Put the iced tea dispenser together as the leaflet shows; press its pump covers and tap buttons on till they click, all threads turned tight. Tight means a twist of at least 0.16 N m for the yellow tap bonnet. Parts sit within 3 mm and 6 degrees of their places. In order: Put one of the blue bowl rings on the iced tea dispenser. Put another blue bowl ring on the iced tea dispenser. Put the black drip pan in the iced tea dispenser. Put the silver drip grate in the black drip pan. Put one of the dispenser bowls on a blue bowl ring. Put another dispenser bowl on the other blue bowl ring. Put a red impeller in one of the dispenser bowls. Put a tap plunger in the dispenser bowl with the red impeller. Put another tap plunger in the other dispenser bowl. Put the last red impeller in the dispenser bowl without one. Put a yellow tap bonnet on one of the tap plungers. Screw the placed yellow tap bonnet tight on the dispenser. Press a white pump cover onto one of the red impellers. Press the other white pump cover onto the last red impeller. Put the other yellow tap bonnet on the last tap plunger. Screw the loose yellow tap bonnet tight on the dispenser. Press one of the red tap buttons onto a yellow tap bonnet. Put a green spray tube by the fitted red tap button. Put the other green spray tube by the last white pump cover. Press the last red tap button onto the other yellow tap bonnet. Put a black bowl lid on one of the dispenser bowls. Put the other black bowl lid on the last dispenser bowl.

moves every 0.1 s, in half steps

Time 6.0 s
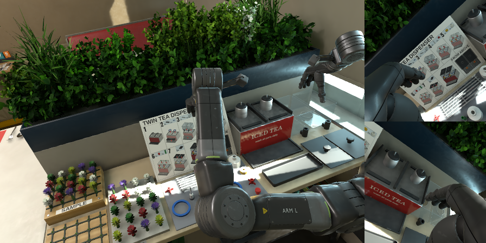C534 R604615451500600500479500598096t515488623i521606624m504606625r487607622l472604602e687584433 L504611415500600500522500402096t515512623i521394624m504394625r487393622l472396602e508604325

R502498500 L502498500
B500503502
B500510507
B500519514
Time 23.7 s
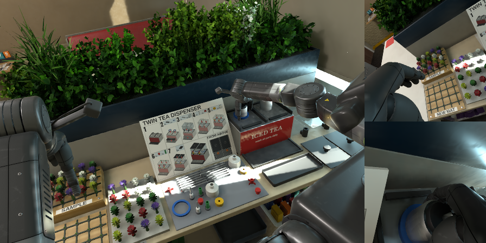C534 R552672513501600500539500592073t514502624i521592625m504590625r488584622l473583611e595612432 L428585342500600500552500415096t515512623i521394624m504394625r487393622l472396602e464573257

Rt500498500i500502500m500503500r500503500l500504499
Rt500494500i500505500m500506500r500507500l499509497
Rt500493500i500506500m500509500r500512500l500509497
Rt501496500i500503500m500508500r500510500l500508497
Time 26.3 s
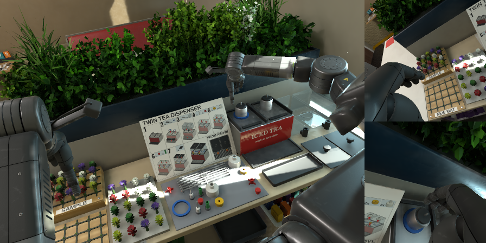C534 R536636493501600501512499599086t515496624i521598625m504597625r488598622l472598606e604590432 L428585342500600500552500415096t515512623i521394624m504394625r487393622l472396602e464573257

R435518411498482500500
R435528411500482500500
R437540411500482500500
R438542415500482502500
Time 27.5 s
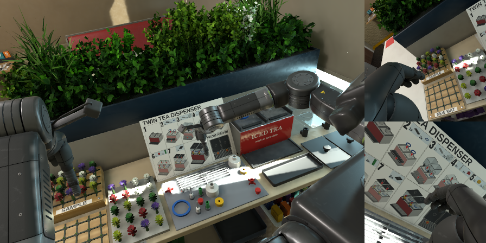C534 R497663443500600501474499597086t515496624i521598625m504597625r488598622l472598606e583597426 L428585342500600500552500415096t515512623i521394624m504394625r487393622l472396602e464573257

R442554416500482500500
R444554417500482500500
R445556419500482502500e448556466
R445556419500480502500e454580464
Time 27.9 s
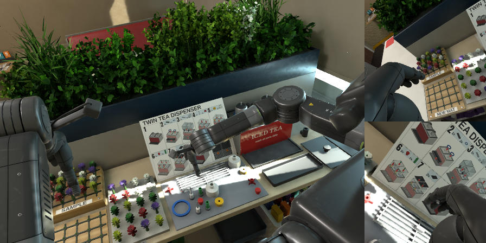C534 R485674427500600501462499593086t515496624i521598625m504597625r488598622l472598606e572606420 L428585342500600500552500415096t515512623i521394624m504394625r487393622l472396602e464573257

R447558419500482502500e457594458
R449562421498482500500e459600449
R452566426500482500500e464598442
R458572435500482502500e471594439
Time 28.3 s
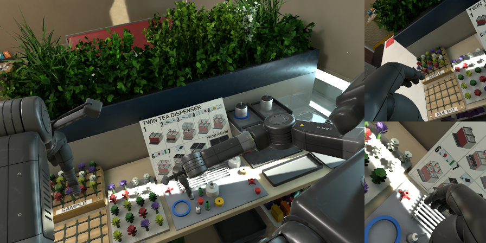C534 R476685413501600500452500588086t515496624i521598625m504597625r488598622l472598606e565625411 L428585342500600500552500415096t515512623i521394624m504394625r487393622l472396602e464573257

R470578451500484502500e479574447
R481576469500486502500e488552460
R493562485e494542471
R499542494500496502500e499536476
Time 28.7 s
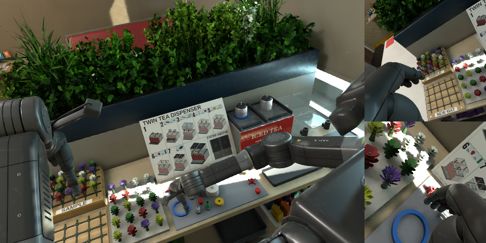C534 R471701406500600501444499583086t515496624i521598625m504597625r488598622l472598606e562637402 L428585342500600500552500415096t515512623i521394624m504394625r487393622l472396602e464573257

R502522500e501524485
Re500510492
hold
hold
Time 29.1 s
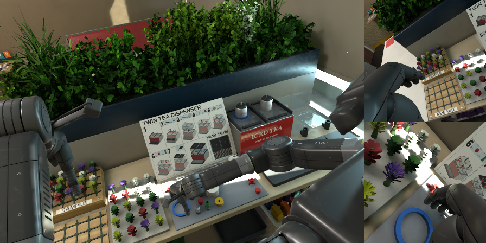C534 R471703406500600501444499583086t515496624i521598625m504597625r488598622l472598606e562640401 L428585342500600500552500415096t515512623i521394624m504394625r487393622l472396602e464573257

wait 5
R502500502
R502504502
R502508502
R502510502
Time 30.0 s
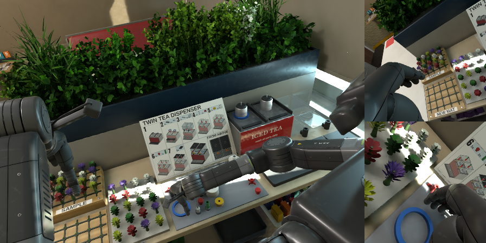C534 R471704406500600501444499583086t515496624i521598625m504597625r488598622l472598606e562641400 L428585342500600500552500415096t515512623i521394624m504394625r487393622l472396602e464573257

R504512501
R504510501
R504510501
R502510502
